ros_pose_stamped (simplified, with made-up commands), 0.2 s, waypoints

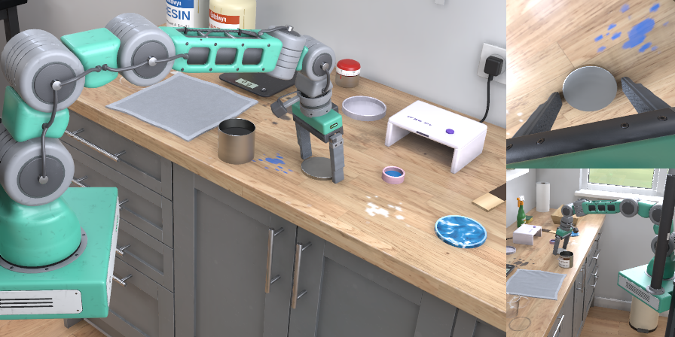R 602 291 924, 18 10 -98, -48 88 0, 100. Camera 312 -1114 1775, 9 85 -52, 100 -8 4
pose: {position: {x: 0.6017, y: 0.2908, z: 0.9244}, orientation: {x: -0.247, y: 0.963, z: 0.027, w: 0.101}}
gripper: {position: 0.1000}

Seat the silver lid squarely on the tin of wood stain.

pose: {position: {x: 0.6016, y: 0.2906, z: 0.9247}, orientation: {x: -0.247, y: 0.963, z: 0.028, w: 0.102}}
gripper: {position: 0.0600}
